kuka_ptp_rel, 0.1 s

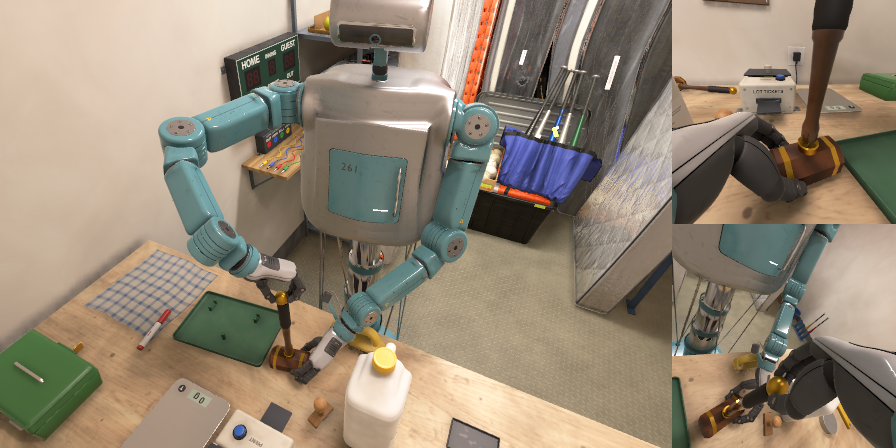R joints 91 31 -103 78 130 -69 -83, 443 -110 1192, 0 -1 -100, -47 88 -1, 21, tips 14 29 124, 24 65 125, 6 64 124. L joints 19 1 -48 62 9 -20 63, 442 -83 933, 2 -67 -74, -100 -3 0, 49, tips 15 -13 125, 21 -77 126, 4 -77 126. Torso joints 551. Base. Camera 910 142 1829, -74 -20 -64, -27 96 1

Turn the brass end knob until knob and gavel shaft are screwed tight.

R: PTP_REL {A1 2.66, A2 2.79, A3 -3.45, A4 6.11, A5 -4.12, A6 8.77, A7 13.14}
R: GRIP(6.2)
L: PTP_REL {A1 -0.01, A2 -0.02, A3 0.02, A4 0.05, A5 -0.04, A6 -0.06, A7 0.00}
L: GRIP(34.2)
